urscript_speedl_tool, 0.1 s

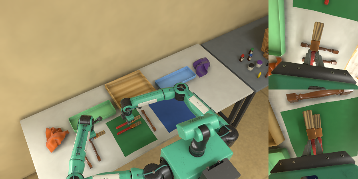R -78 1515 966, 1 100 1, 51 1 -86, 15. L -320 1474 815, 0 100 1, 51 1 -86, 15. Base. Camera 1566, -2 77 64, 100 2 0

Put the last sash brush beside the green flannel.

speedl(in_tool([-0.029, 0.001, 0.049, 0.00, 0.00, 0.00]), a=5) # right
rq_move(255) # right
speedl(in_tool([0.000, 0.000, 0.000, 0.00, 0.00, 0.00]), a=5) # left
rq_move(255) # left
set_base([0.000, 0.000, 0.00])
